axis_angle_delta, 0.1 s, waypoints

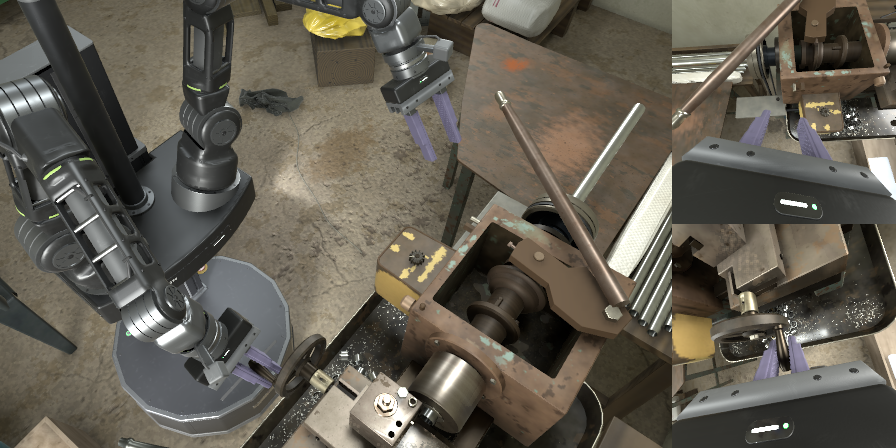R 530 -130 1025, 41 30 -86, 0 -94 -33, 17. L 551 324 1224, 55 0 -84, -24 -96 -15, 48. Camera 823 -311 1912, -37 45 -81, 78 63 0

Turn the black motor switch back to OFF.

right position: 0.1 1.7 -4.9; rotation: -0.76 -0.53 0.37 1.1; gripper: 0.0
left position: 0.4 -6.9 -4.2; rotation: -0.41 0.06 0.91 12.2
